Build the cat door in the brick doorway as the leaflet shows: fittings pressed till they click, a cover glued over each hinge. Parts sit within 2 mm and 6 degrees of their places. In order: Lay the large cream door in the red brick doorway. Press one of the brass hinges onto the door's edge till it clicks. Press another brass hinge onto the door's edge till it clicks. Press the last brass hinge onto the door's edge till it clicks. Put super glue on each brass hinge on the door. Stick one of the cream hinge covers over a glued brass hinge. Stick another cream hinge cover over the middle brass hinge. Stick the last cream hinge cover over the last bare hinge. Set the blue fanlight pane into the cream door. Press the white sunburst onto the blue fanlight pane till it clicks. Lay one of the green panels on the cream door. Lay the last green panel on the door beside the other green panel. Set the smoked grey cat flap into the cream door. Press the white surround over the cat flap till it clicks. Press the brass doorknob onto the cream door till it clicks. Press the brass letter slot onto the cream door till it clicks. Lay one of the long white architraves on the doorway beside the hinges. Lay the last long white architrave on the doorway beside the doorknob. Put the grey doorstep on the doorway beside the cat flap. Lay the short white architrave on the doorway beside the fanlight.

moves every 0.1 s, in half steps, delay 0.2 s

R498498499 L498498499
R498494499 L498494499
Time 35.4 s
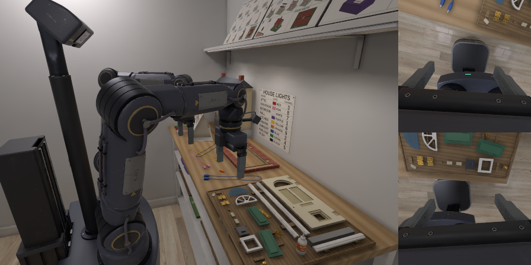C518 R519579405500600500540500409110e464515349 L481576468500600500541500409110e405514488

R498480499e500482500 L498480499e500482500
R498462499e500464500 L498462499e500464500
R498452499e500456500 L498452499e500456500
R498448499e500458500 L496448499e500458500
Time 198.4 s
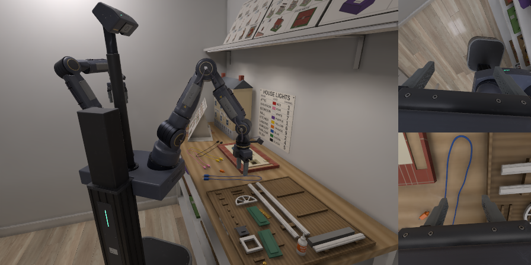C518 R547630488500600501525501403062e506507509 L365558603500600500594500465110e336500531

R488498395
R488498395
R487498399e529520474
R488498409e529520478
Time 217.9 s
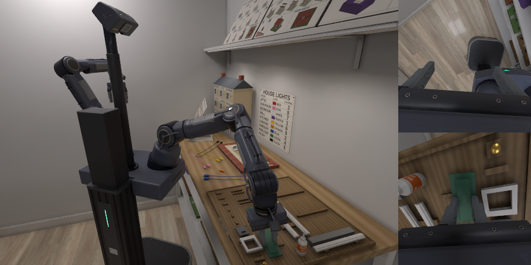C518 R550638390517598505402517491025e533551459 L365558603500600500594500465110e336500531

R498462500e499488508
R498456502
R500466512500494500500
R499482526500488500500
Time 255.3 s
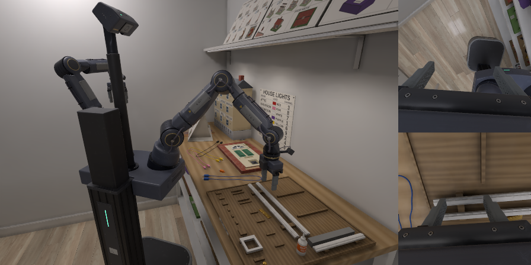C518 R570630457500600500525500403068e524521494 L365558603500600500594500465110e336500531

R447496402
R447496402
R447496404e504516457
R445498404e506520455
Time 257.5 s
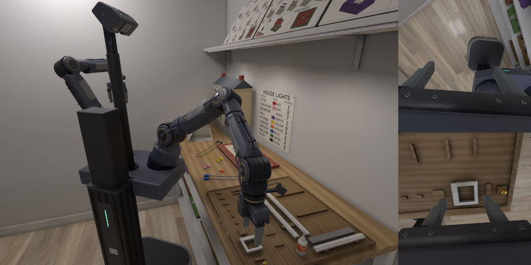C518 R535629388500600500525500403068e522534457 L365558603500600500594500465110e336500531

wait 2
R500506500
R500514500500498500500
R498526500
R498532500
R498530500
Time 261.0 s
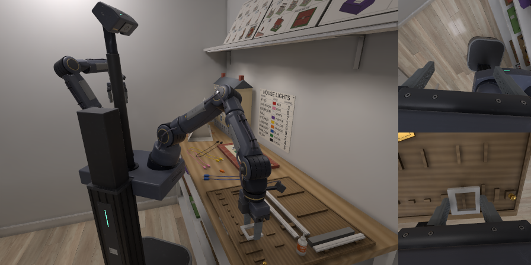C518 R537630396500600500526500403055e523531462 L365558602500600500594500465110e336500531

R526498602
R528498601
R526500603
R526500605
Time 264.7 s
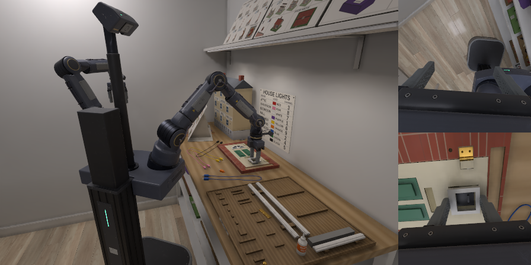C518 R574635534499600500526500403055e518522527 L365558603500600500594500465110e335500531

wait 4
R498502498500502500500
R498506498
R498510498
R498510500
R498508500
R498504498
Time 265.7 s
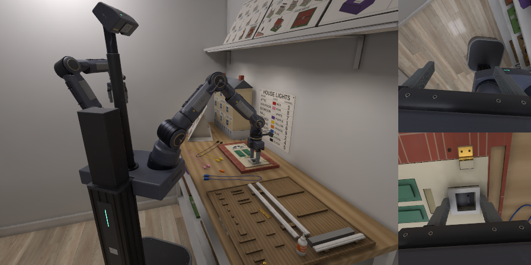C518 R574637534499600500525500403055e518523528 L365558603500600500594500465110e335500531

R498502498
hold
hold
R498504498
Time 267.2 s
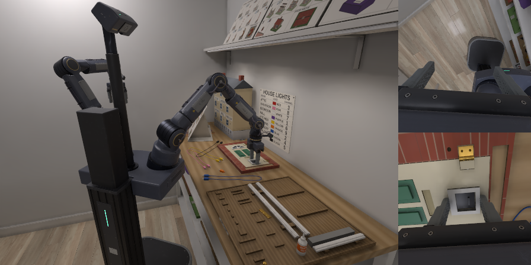C518 R574638534500600500525500403055e519524528 L365559603500600500594500465110e335500531

R498498498
hold
hold
hold
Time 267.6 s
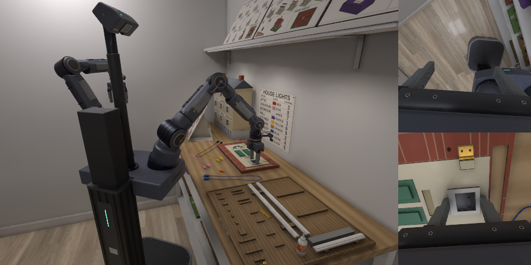C518 R574638534500600500525500403055e519524528 L365558603500600500594500465110e336500531

hold
hold
R498498498500500500510
R498498498500500500507
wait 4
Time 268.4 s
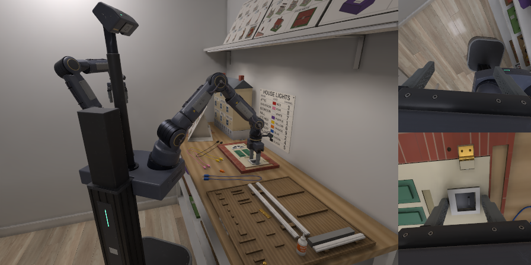C518 R574638534500600500525500403062e519524528 L365558603500600500594500465110e335500531

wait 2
R498492498
R498484498
R500474498e488490502
R500466500
R498468500
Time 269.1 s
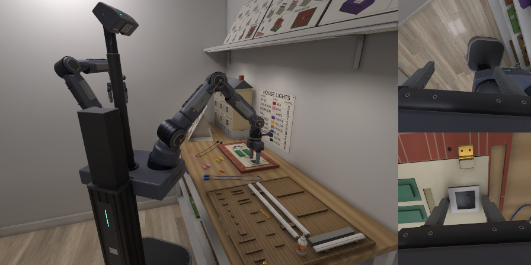C518 R573636533500600500525500403062e518523527 L365558603500600500594500465110e335500531

R498478498
hold
R500496498
hold
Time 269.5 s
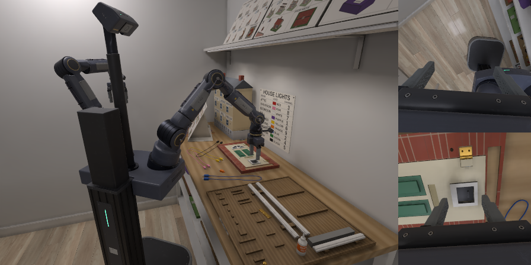C518 R574631534500600500525500403062e515520527 L365558603500600500594500465110e335500531

hold
B499499500
B493495500
B481487500
B469478500
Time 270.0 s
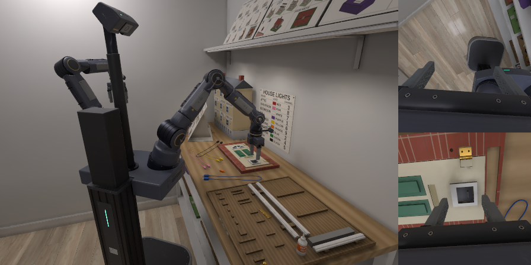C518 R574630533500600500525500403062e515520526 L365559603500600500594500465110e336500530

B462472500
B458469500
B459470500
B465475500
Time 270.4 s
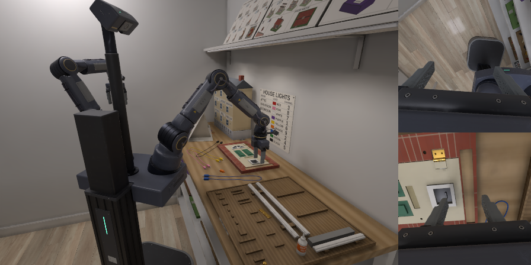C518 R577630519500600500525500403062e519519512 L369558588500600500594500465110e339500515

B474481500
B488491500
hold
R497498506
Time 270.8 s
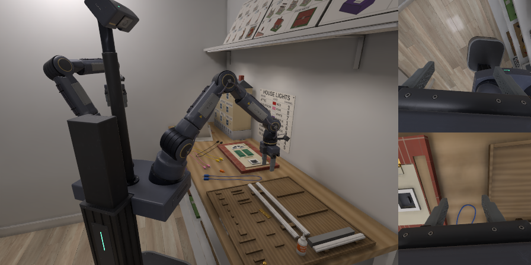C518 R583630499500600500525500403062e525520493 L375558568500600500594500465110e345500497

hold
hold
hold
hold
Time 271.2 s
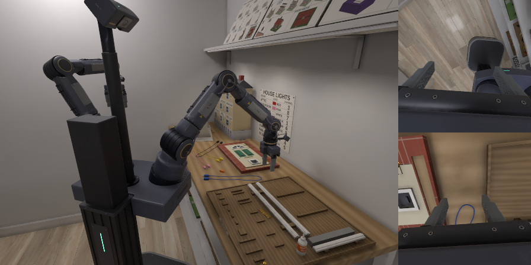C518 R583630500500600500525500403062e525520493 L375559570500600500594500465110e345500497

hold
R494498485500504500462
R487498465500512500500
R477496436500522500500
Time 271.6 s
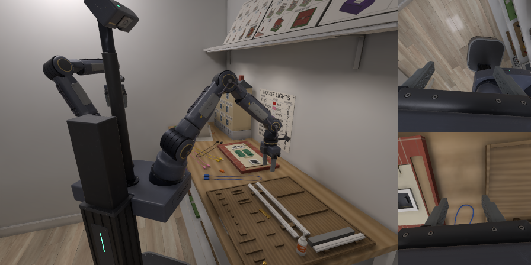C518 R583630500500600500525500403062e525520493 L375559569500600500594500465110e345500497

R471496415500528500500
R467496404500532500500
R466498398500534500500
R466496396500536500500
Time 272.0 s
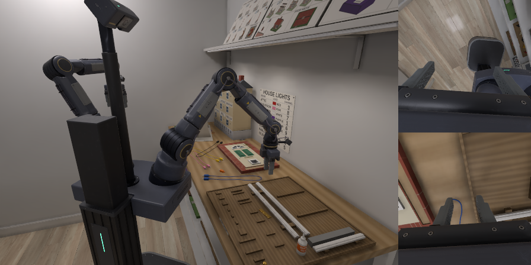C518 R579630487500600500510500401035e523516487 L375558569500600500594500465110e345500497

R464496394500536500500
R464496394500536500500
R464496398500534500500
R464496394500536500500
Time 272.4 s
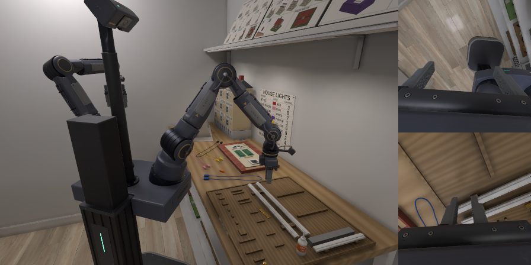C518 R570630462500600500480500402024e521511475 L375558569500600500594500465110e345500497

R466498398500534500500
R466498398498534500500
R464498394498536500500
R466496396500536500500e519514475
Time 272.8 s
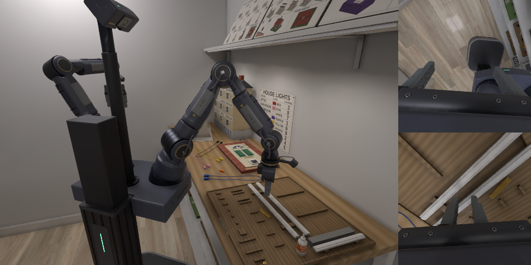C518 R564629442500600501458501409024e522510469 L375558569500600500594500465110e345500497

R466496398500534500500
R466498398500534500500
R464496398500536500500
R464496398500534500500
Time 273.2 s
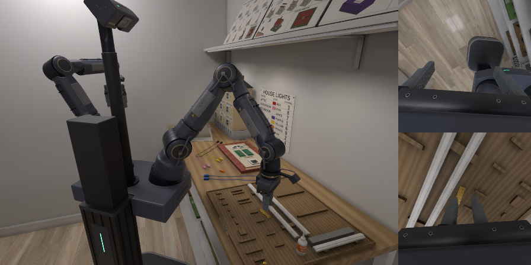C518 R556629419500600500435500424024e525513462 L375558569500600500594500465110e345500497

R466498398498534500500
R466498400498534500500
R466496398500536500500
R467496402500534500500
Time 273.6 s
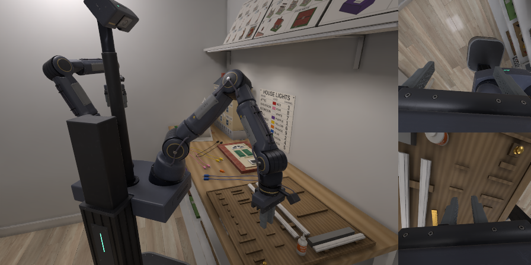C518 R549628396500600500417500445024e531520453 L375558569500600500594500465110e345500497

R468498409500530500500
R475498431498524500500
R484498458498516500500
R494498483
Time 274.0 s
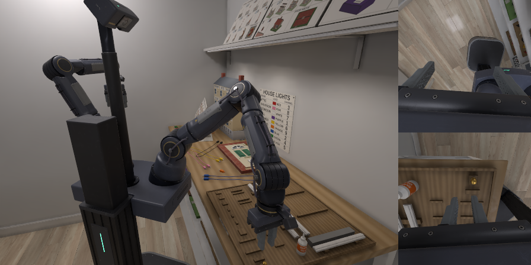C518 R542628374500600501405500468024e536529441 L375558569500600500594500465110e345500497

hold
R498498500
hold
hold
hold
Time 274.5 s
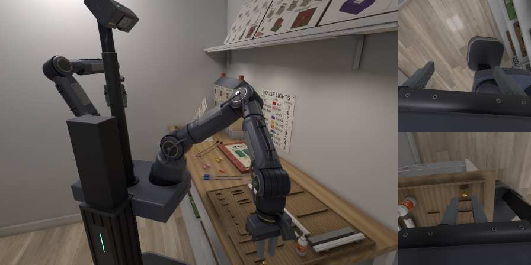C518 R540628368500600500403500475024e537531437 L375558569500600500594500465110e345500497

hold
hold
hold
hold
R500500502
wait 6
R498506500
R498514500
R498526500
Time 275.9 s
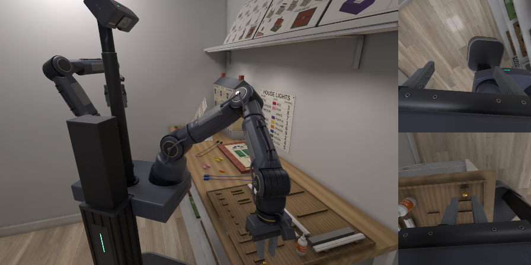C518 R540628368500600500403500474024e537531437 L375558569500600500594500465110e345500497

R498532500
R498528500
R498520500e509516495
R498512500e508514497
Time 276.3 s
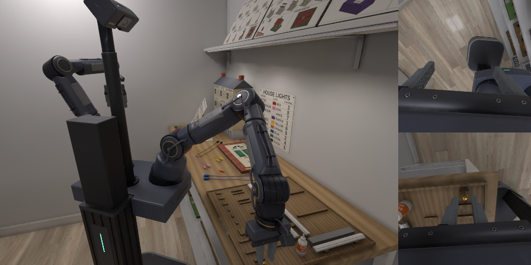C518 R540634368500600500403500474024e538535435 L375558569500600500594500465110e345500497

R500504500
hold
R498500500500500500476
hold
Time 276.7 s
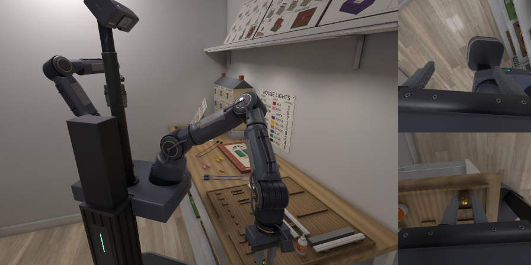C518 R540637368500600500403500474024e540537435 L375558569500600500594500465110e345500497

hold
hold
hold
hold
hold
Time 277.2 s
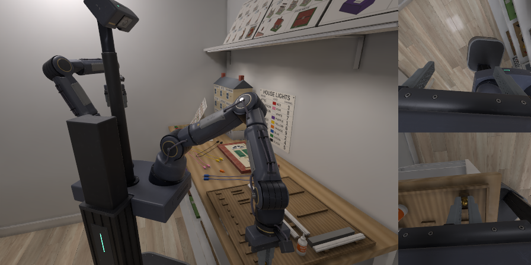C518 R540637368500600500403500474011e540537435 L375558569500600500594500465110e345500497

hold
R498488500
R498476500
R498466500
R501462504
R503470520500498500500
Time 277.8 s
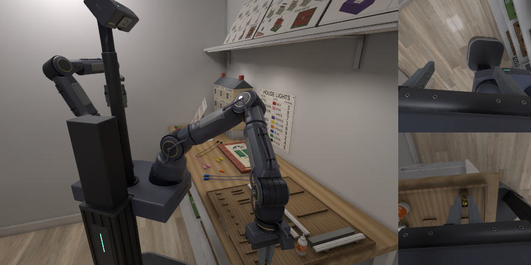C518 R540633368500600500403500475011e539535435 L375558569500600500594500465110e345500497

R501484538500496500500
R503494566500492500500
R506498592502488500500
R508498604502488500500
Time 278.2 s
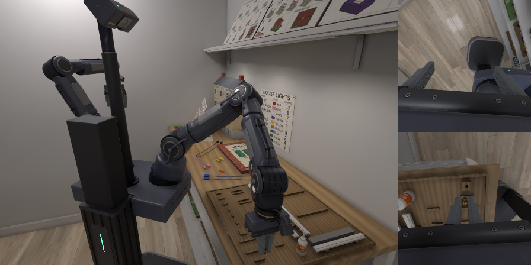C518 R540628377500600500404500471011e536527443 L375558569500600500594500465110e345500497

R506498606500488500500 L498500500
R506500608500486500500
R508500608500486500500e460458552
R508500606500486500500
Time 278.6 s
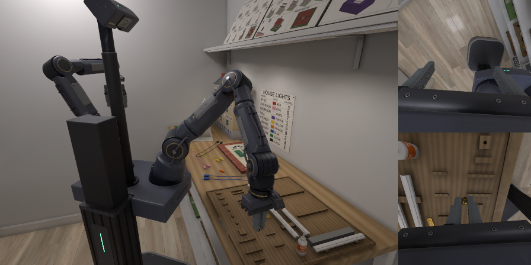C518 R542628397500600500407500463011e530519453 L375558569500600500594500465110e345500497

R508500608502486502500
R506498608502486502500
R508498608500486500500
R509500610500486500500
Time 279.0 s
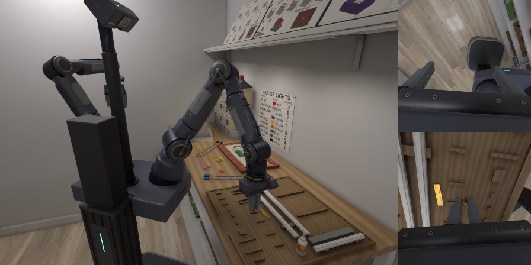C518 R544628424500600500412500452011e518508464 L375558569500600500594500465110e345500497

R509500612502486500500
R509498610502486500500
R508498606500486500500
R508498608500486500500e482498549
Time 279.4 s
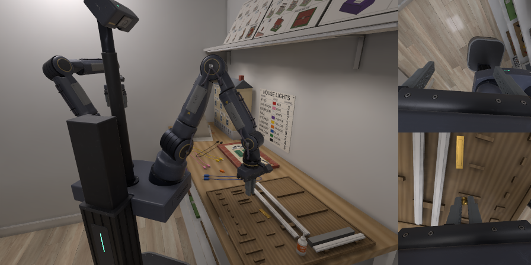C518 R546628448500600500418500443011e511504470 L375558569500600500594500465110e345500497

R509500610502486500500e485502554
R509498610502486500500
R508498608502486500500
R508500606502488500500
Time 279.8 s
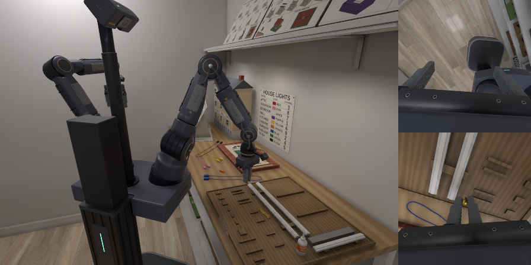C518 R549628473500600500424500435011e507504482 L375558569500600500594500465110e345500497

R508500608502488500500
R508498606500486500500
R506498608500486500500
R508498606502486500500
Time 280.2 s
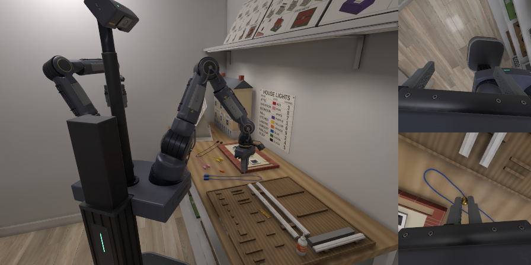C518 R550628494500600500430500428011e505506491 L375558569500600500594500465110e345500497

R508498606502486500500
R508498606502486500500
R508500604502486500500
R508502606502486500500
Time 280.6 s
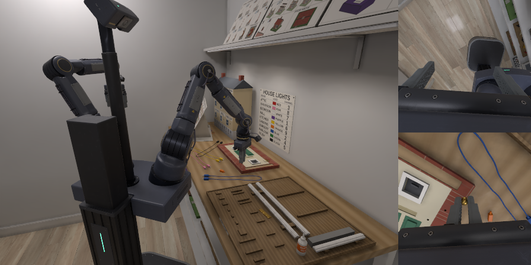C518 R552628518500600500438500421011e501511504 L375559569500600500594500465110e345500497

R507506600500488500500
R507514580500490500500
R505520556502492500500
R504518530
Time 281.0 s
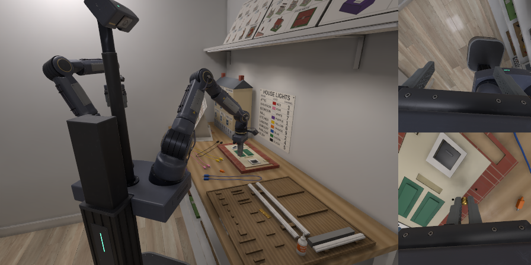C518 R554630542500600499447499415011e500520517 L375559569500600500594500465110e345500497

R501512508
R498506500
hold
hold
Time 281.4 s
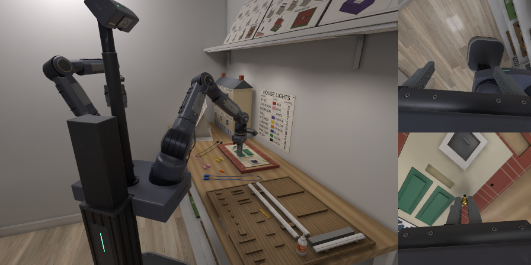C518 R554633546500600500449500414011e501523520 L375558569500600500594500465110e345500497

hold
hold
R501498496
hold
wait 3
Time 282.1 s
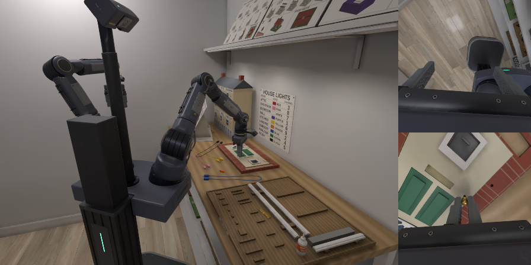C518 R555633546500600500449500414011e502523520 L375559569500600500594500465110e345500497

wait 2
R500502498
R499506496
R500508498500500498500
R500508498
R500508498
